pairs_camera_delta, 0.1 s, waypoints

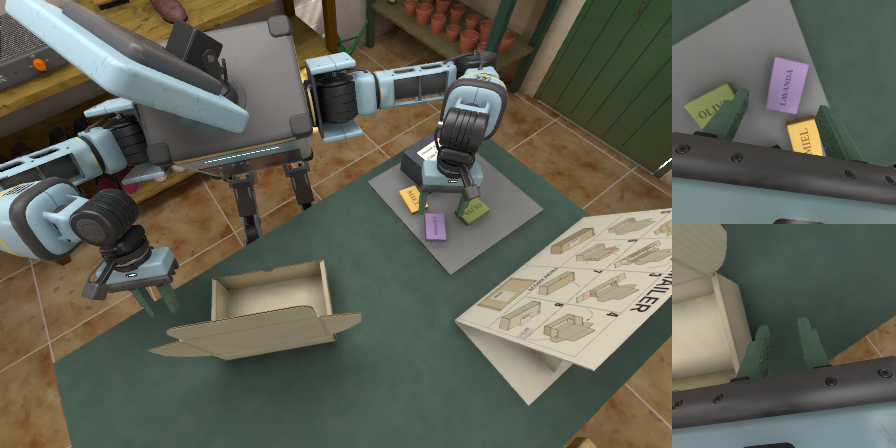R -333 158 643, 13 81 57, -99 17 -1, 31. L 237 -33 757, 5 65 76, -99 -5 10, 75. Base. Camera 734, -7 -49 -87

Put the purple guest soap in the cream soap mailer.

R: position x=+0 y=+1 z=+0 rotation rx=-0.5 ry=-0.1 rz=+0.1 | L: position x=-1 y=+26 z=+34 rotation rx=-0.2 ry=+0.1 rz=-0.1 | base forward=+1 left=+0 turn_left=+0.0
